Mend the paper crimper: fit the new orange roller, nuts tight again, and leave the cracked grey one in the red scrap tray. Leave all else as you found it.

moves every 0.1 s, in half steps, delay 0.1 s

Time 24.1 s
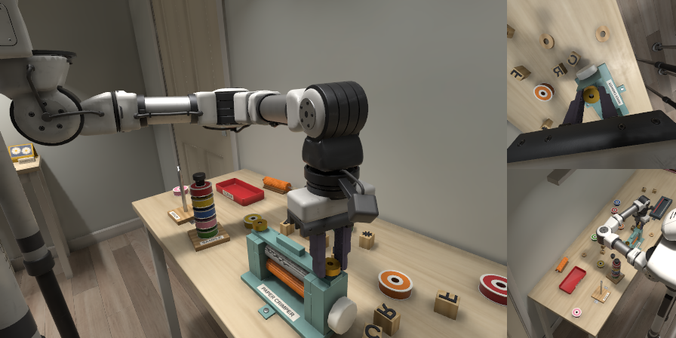C518 R524569334500600501410501457027e487515417

R503500497497384500500
R503500497499384502500
R503500497499382502500
R501500498498382499500e500512497
R501500498498384499500
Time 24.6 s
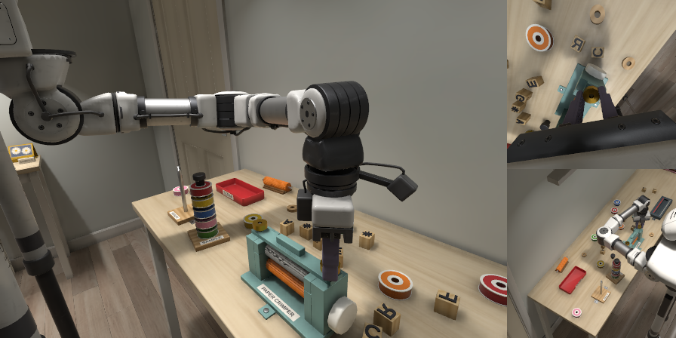C518 R524569333500600501487501401027e487517416

R503500500500384500500
R503500500500384500500
R503500500500384500500e498516499
R503500500500386500500
R503500500500398500500
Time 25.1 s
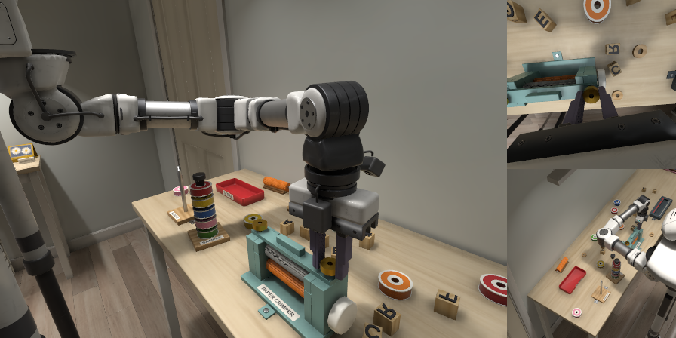C518 R524569333500600500576500435027e487520416

R502500501500416500500
R502500501500442500500
R502500501500462500510
R500500500500480500500
hold
